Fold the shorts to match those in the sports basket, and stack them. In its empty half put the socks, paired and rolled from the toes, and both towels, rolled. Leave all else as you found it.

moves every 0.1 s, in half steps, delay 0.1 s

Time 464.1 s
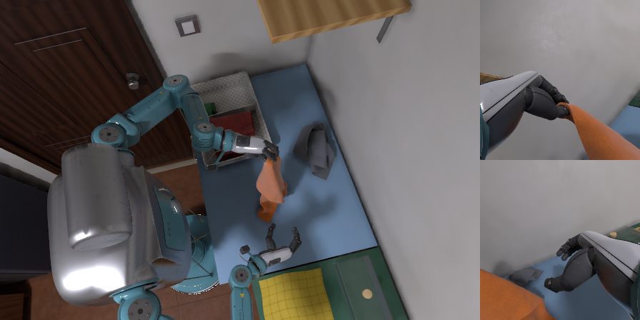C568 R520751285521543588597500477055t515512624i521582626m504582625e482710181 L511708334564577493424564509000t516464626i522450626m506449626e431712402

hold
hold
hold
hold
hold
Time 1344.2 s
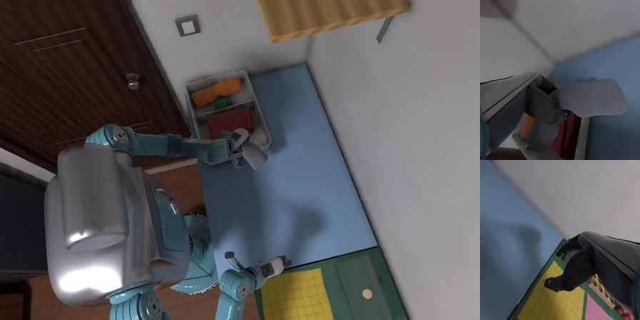C568 R510763257510599504594489532054t515512625i521581626m504581625e461736179 L485763372507599511451512414015t514469624i521439625m504439625e412757370

L480496548500484500500t502495499e487504502
L480496548500484500500t502494499e488502505
L480496548502486501500i500504499e487500508
L480496550502486501500
L480496550500486500500
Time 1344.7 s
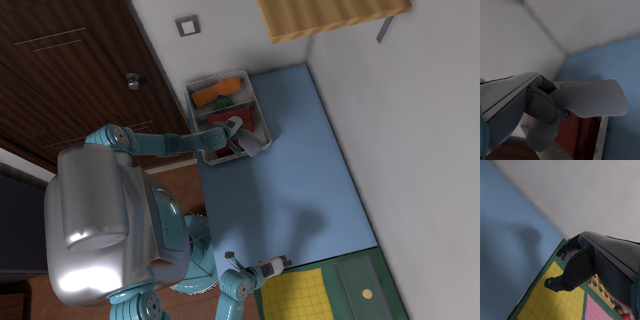C568 R510763257510599504594489532054t515512625i521581626m504581625e461736179 L479762386505599512463513408015t514469624i521440625m504439625e407758371

L480498548500484500500
L480498548500484500500i499503500
L480498548502486501500t502495499m500502500
L482498549502486501500i500502499
L482498549500486500500t502496499
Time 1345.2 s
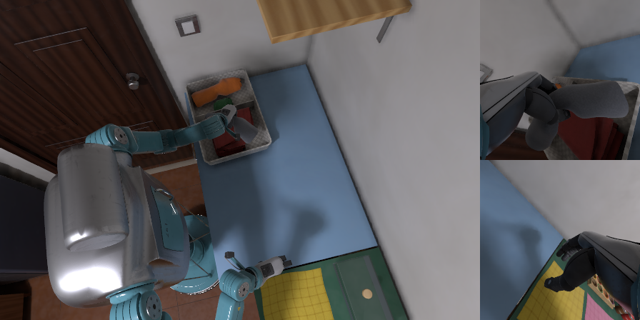C568 R510763257510599504594489532054t515512625i521581626m504581625e461736179 L473761399503599512476513404015t514469625i521439626m504439626e405757375

L482498549500486500500i500502499
L482500549500486500500
L484500550500484500500t502497500
L484500550502486501500
L484500550502486501500
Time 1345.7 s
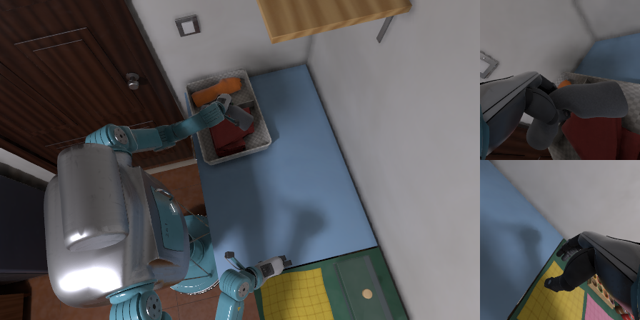C568 R510763257510599504594489532054t515512625i521581626m504581625e461736179 L469761412501599512489512401016t514470625i521439626m504439626e403755378

L484500550500486500500m500501499
L484502550500486500500e494490519
L484502550501488498500e491490520
L484502550503488499500i500502500
L484504550502486501500
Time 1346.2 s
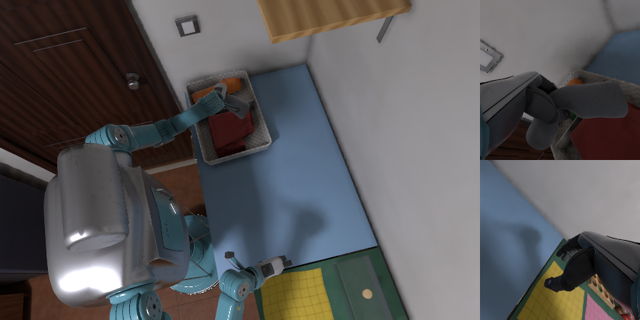C568 R510763257510599504594489532054t515512625i521581626m504581625e461736179 L464762425500599512500512401016t514470625i521439626m504439625e401753383

L484504550500486500500
L485504548500486500500
L485506548500488500500
L485506548500488500500
L485506548502486501500
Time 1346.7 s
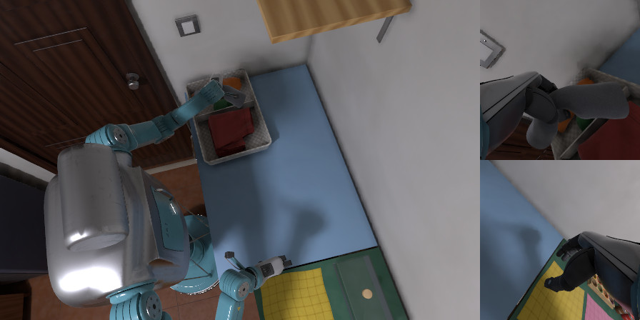C568 R510763257510599504594489532054t515512625i521581626m504581625e461736179 L460763437498599512511512401016t514470625i521439626m504439625e402751385

L485508546502486501500
L485510546500486500500
L488516544501488498500
L488522543503488499500
L489522534502490501500
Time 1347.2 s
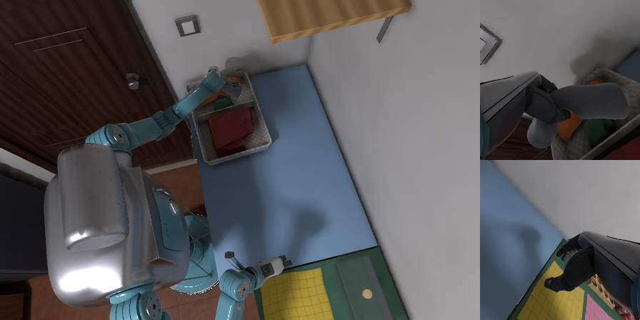C568 R510763257510599504594489532054t515512625i521581626m504581625e461736179 L456766449497599512523512403016t514470625i521439626m504439625e403749388

L493516523500492500500
L496508511
hold
L500500500
hold
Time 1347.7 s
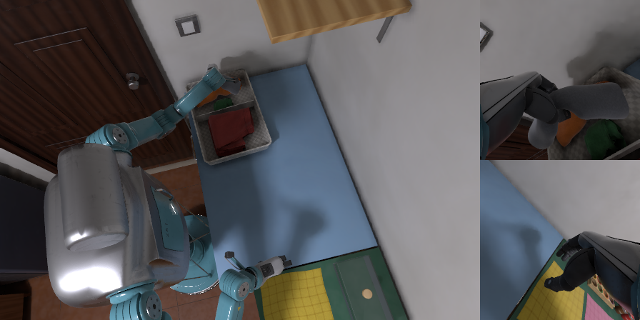C568 R510763257510599504594489532054t515512625i521581626m504581625e461736179 L455770455497599512528513405016t514470625i521439626m504439625e404748389

hold
hold
hold
hold
hold
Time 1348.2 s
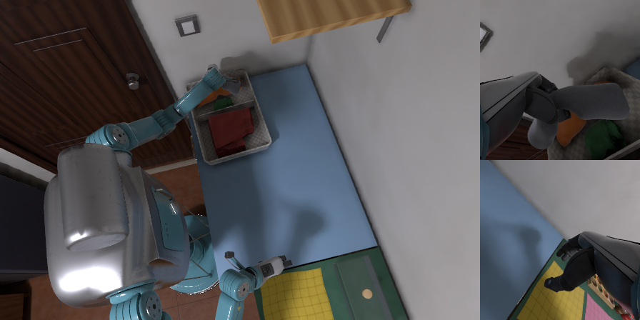C568 R510763257510599504594489532054t515512625i521581626m504581625e461736179 L455770455497599512528513405016t514470625i521439626m504439625e404748389

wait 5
L501502498500498500500
L504506495500494500500
L505510491500492500500
L506514489500492500500
L505516491500490500500
L505516491500490500500
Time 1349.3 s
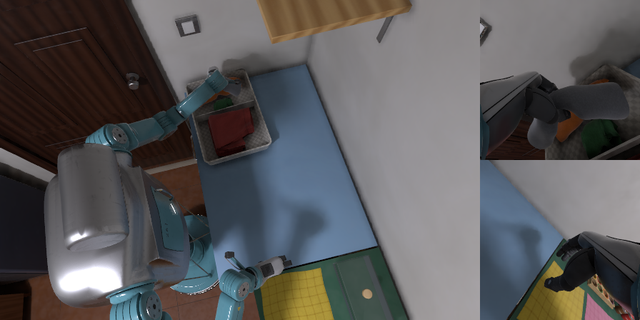C568 R510763257510599504594489532054t515512625i521581626m504581625e461736179 L456773453496599512534512407016t514470625i521439626m504439625e406749387

L502516492500492500500
L500518494499494502500
L501520496500494500500e502500501
L501518498500494500500
L501518498
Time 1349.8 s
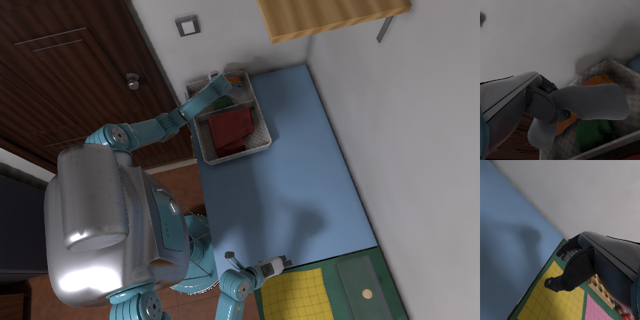C568 R510763257510599504594489532054t515512625i521581626m504581625e461736179 L456777451495599512540513409016t514470625i521439626m504439625e407749386

L501520496498496499500
L501520498500496500500
L500518500500496500500
L500518500
L500518500
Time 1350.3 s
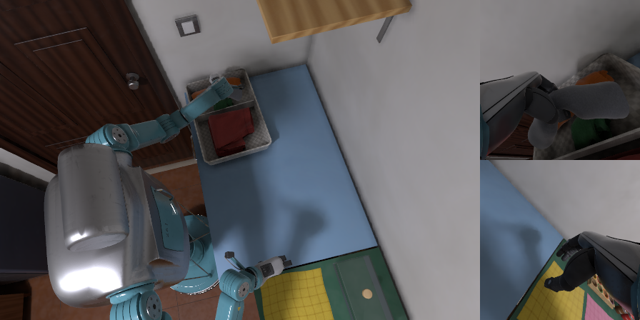C568 R510763257510599504594489532054t515512625i521581626m504581625e461736179 L456782451494599511543512410016t514470625i521439626m504439625e408750385

L500520500
L500520500
L500516500
L501510498
hold
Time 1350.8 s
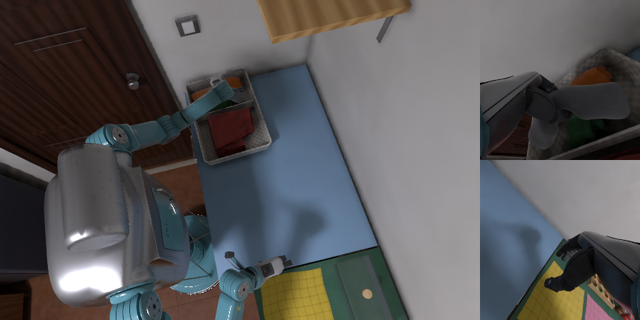C568 R510763257510599504594489532054t515512625i521581626m504581625e461736179 L456787451495599511543512410016t514470625i521439626m504439625e408751384

L500502500
hold
hold
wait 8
L500502500
L500504500
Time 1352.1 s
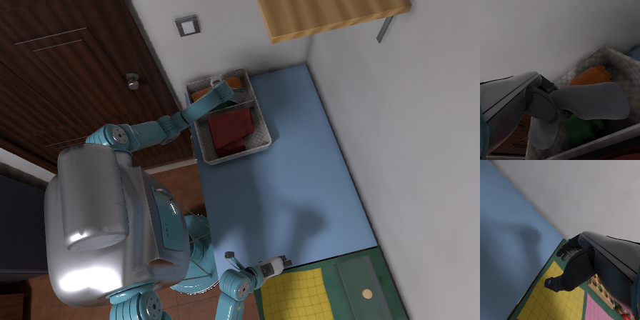C568 R510763257510599504594489532054t515512625i521581626m504581625e461736179 L456787451495599511543512410016t514470625i521439626m504439625e408751384

L500508500
L497510501
L497510503
L499510504
L499510504500502500500
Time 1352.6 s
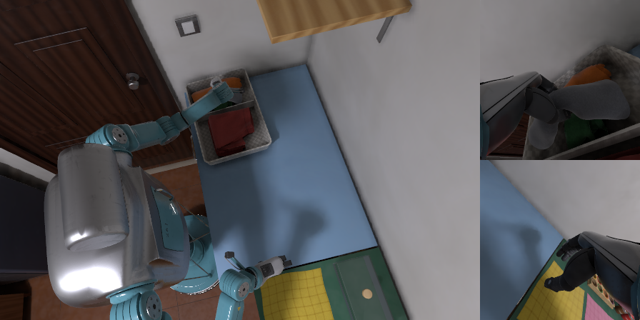C568 R510763257510599504594489532054t515512625i521581626m504581625e461736179 L456789451495599511543512410016t514470625i521439626m504439625e408751383

L499510502
L499510504
L499510504
L499510504501502498500
L498508506
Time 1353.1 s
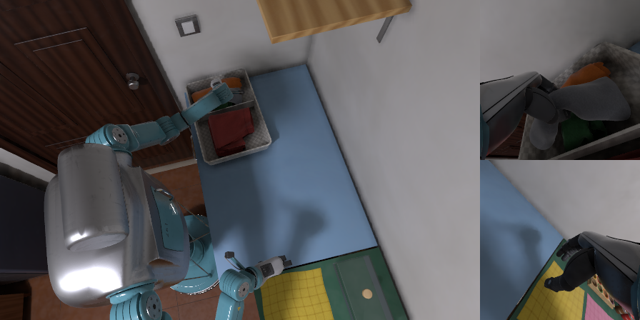C568 R510763257510599504594489532054t515512625i521581626m504581625e461736179 L456792452495599511541512410016t514470625i521439626m504439625e407751383

L498508506502502501500
L498508506
L498510506500502500500
L498508508
L496510505500502500500
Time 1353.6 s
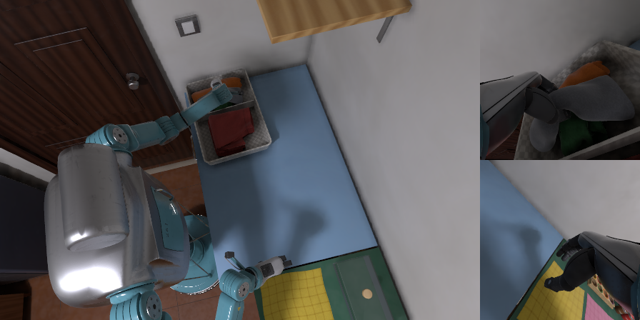C568 R510763257510599504594489532054t515512625i521581626m504581625e461736179 L455795454495599511540512409016t514470625i521439626m504439625e407751384

L496510505500502500500
L499510504500502500500
L499510504500502500500
L499510504
L497510503500502500500
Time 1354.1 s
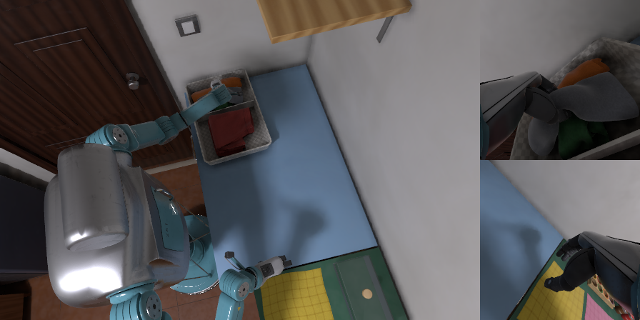C568 R510763257510599504594489532054t515512625i521581626m504581625e461736179 L455797455495599511538512408016t514470625i521439626m504439625e406751384

L499510504
L499510502
L499508502
L500506500
L500504500
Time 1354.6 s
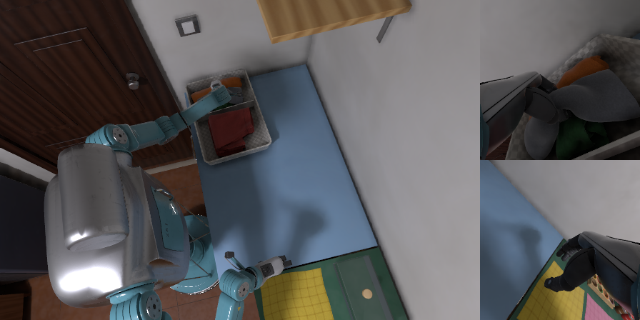C568 R510763257510599504594489532054t515512625i521581626m504581625e461736179 L454800456496599511537512408016t514470625i521439626m504439625e406751384

L500502500
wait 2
Lt501497499i500501499m500501500
Lt501503500i500495500m500495501
Lt501513500i500485500m500485500
Lt501518500i500481500m500482500
Lt500517499i500484499m500484499
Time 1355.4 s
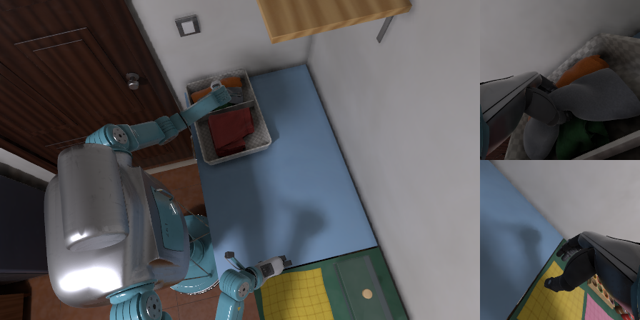C568 R510763257510599504594489532054t515512625i521581626m504581625e461736179 L454800456496599511537512408032t515477625i521430626m504430626e406751384

Lt500510499
L500500500500502500500
hold
Lt500501500
Lt500499500
Lt500499500
hold
L500498500
hold
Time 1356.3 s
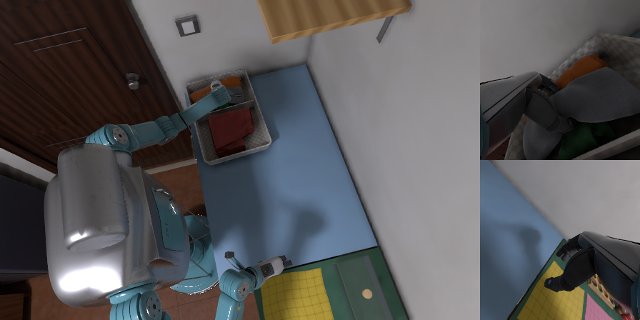C568 R510763257510599504594489532054t515512625i521581626m504581625e461736179 L454800456496599511537512408055t515488624i521418625m504418625e406751384

hold
hold
hold
L500498500
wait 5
L500498500
hold
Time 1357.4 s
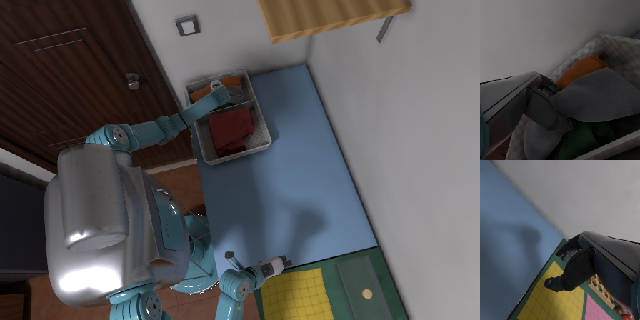C568 R510763257510599504594489532054t515512625i521581626m504581625e461736179 L454799456496599511537512408056t515488624i521418625m504418625e406751384

hold
hold
L500494500t500504500i500496500m500496500
L500488500
L500482500t500504500
L500478500
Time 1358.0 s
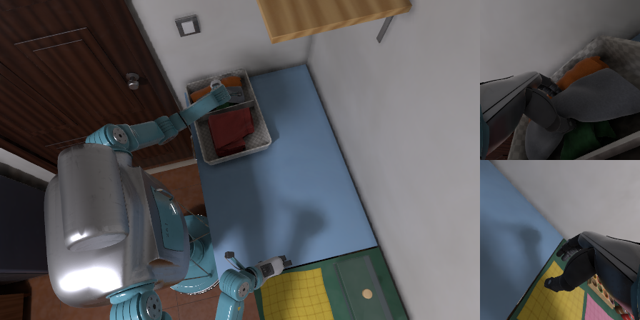C568 R510763257510599504594489532054t515512625i521581626m504581625e461736179 L454797456496599511537512408062t515491624i521414625m504415625e405751384

L500476500
L500474500
L500474500
L500474500
L501474498
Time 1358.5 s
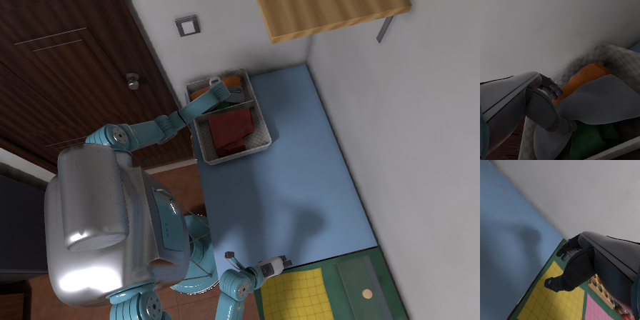C568 R510763257510599504594489532054t515512625i521581626m504581625e461736179 L454792456496599512536512408063t515492624i521414625m504414625e405751385

L503474499500502500500
L500474500
L500474500500502500500
L501476498500502500500
L501476498
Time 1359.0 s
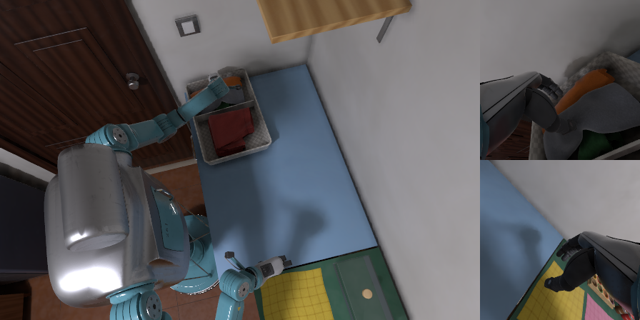C568 R510763257510599504594489532054t515512625i521581626m504581625e461736179 L454784455496599512535512407063t515492624i521414625m504414625e405750386

L501474498500502500500
L500474500e496492511
L500476500500502500500
L501476498500502500500
L501474498499504502500
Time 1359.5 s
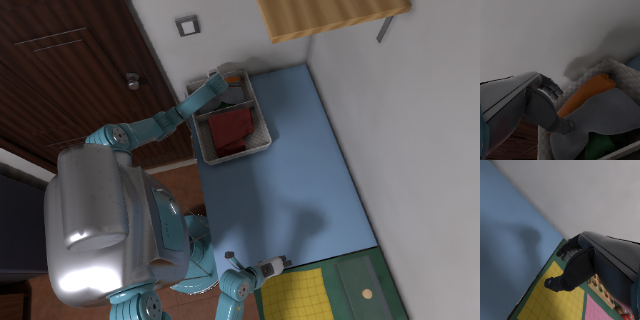C568 R510763257510599504594489532054t515512625i521581626m504581625e461736179 L455778455496599512534512407063t515492624i521414625m504414625e404749388

L501474498
L501480498
L500486500
L500492500
hold
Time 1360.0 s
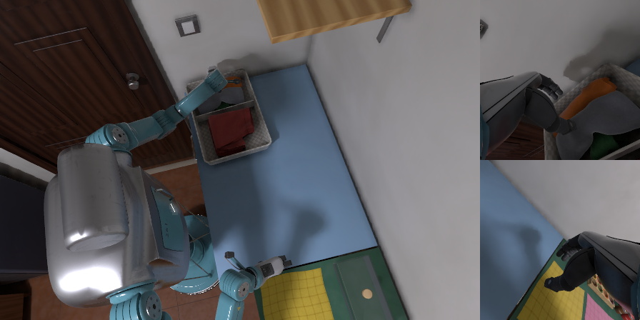C568 R510763257510599504594489532054t515512625i521581626m504581625e461736179 L455772454496599512532513406063t515492624i521414625m504414625e404748389

hold
hold
L502488492500506500500t500505500i500495500m500495500
L505474483501510498500t500510500i500490500m500489500
L508462469499514497500t500513500i500489500m500487500
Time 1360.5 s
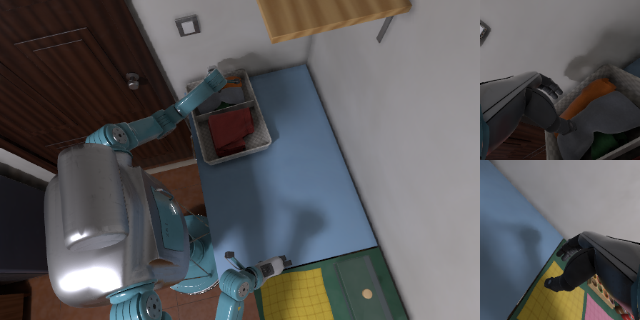C568 R510763257510599504594489532054t515512625i521581626m504581625e461736179 L455770453496599512530513405068t515495624i521411625m504412625e404748389

L509456459498518499500t500509500i500492500m500491500
L511460453500520500500
L512470449500520500500
L514478444500520500500
L513482441499518502500
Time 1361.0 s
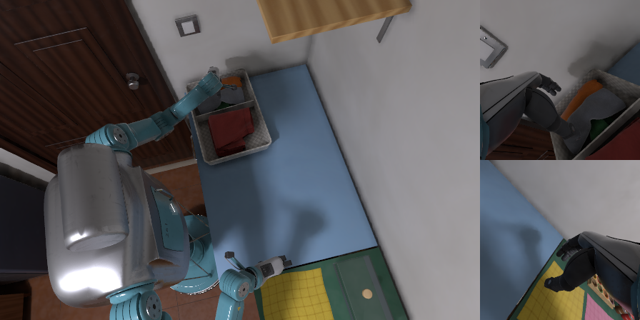C568 R510763257510599504594489532054t515512625i521581626m504581625e461736179 L458761442499599512514512402090t515506624i522401625m504401625e401750388

L513484439500518500500e494508492
L514484437500520500500e494508492
L513486433500520500500e497508489
L513488433500518500500
L513492433500518500500e508514475
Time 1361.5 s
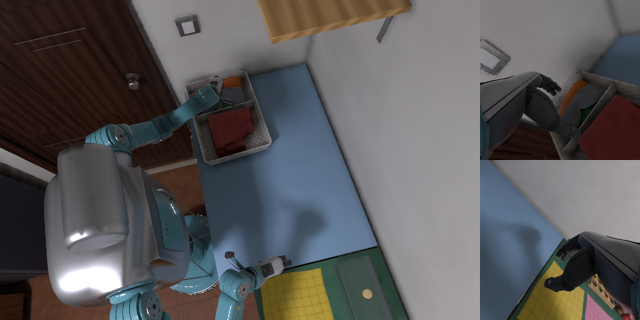C568 R510763257510599504594489532054t515512625i521581626m504581625e461736179 L462757425501599513496513401090t515506624i522401625m504401625e400752385

L514492431499520502500e519524454
L514494431499520502500e524528438
L514494431500520500500e522526438
L513496433500520500500e513520447
L513496435500520500500e508516456
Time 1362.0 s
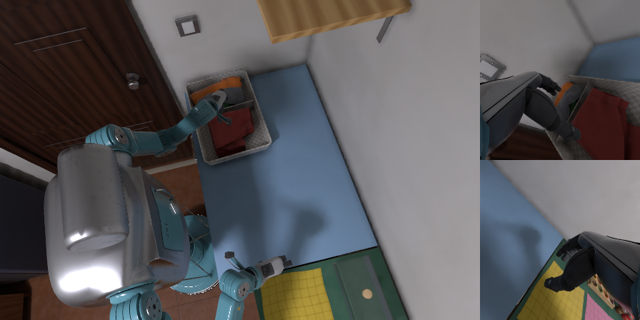C568 R510763257510599504594489532054t515512625i521581626m504581625e461736179 L466755405503599513477514404090t515506624i522401625m504401625e404759370

L512496437500520500500e503514463
L511498434501522498500e502512467
L511498434501522498500e499510470
L511498434500522500500e501508471
L511498434502522501500e500506473
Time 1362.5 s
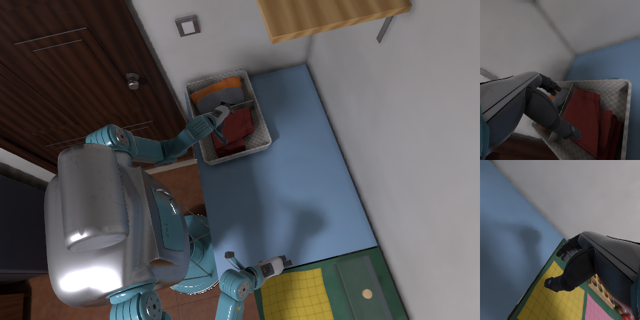C568 R510763257510599504594489532054t515512625i521581626m504581625e461736179 L469754390507599513460515409090t515506624i522401625m504401625e405762363

L511500434500522500500
L511498434500522500500
L511498434500522500500
L511500434501522498500
L511500434501522498500
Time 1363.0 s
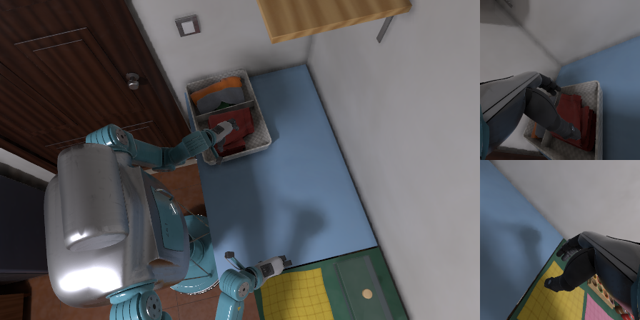C568 R510763257510599504594489532054t515512625i521581626m504581625e461736179 L472753370510599513441516421090t515506624i522401625m504401625e405763355

L511500434500522500500
L510500436500522500500
L506500447500518500500
L504500461500512500500
L502500480500506500500
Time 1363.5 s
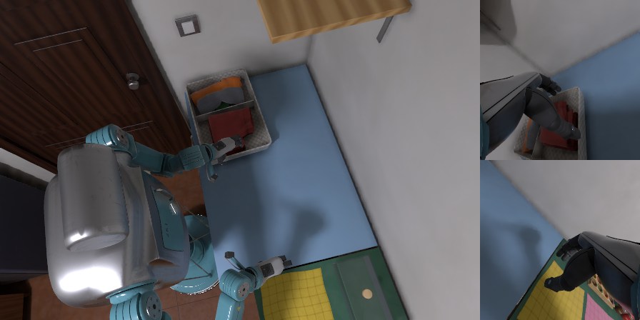C568 R510763257510599504594489532054t515512625i521581626m504581625e461736179 L474753356512599512430517431090t515506624i522401625m504401625e406764351

hold
hold
hold
hold
hold
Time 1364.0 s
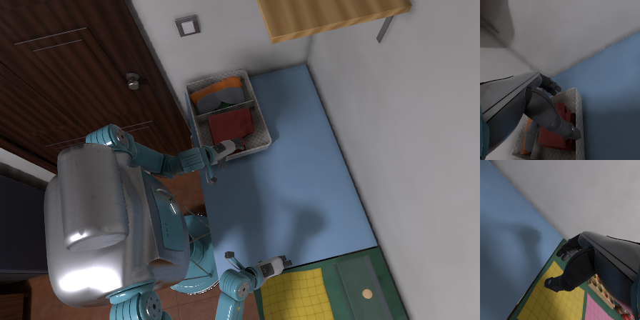C568 R510763257510599504594489532054t515512625i521581626m504581625e461736179 L475753355512599512428517432090t515506624i522401625m504401625e406764350

hold
hold
hold
hold
hold
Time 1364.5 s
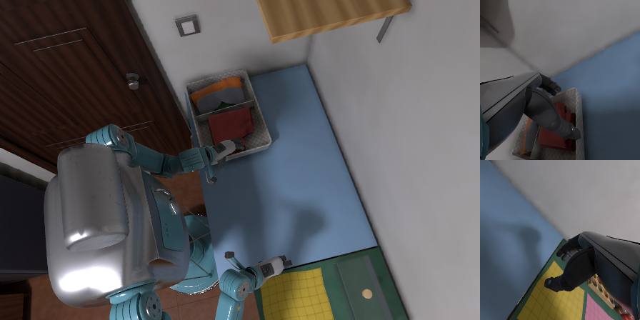C568 R510763257510599504594489532054t515512625i521581626m504581625e461736179 L475753355512599512428517432090t515506624i522401625m504401625e406764350

done
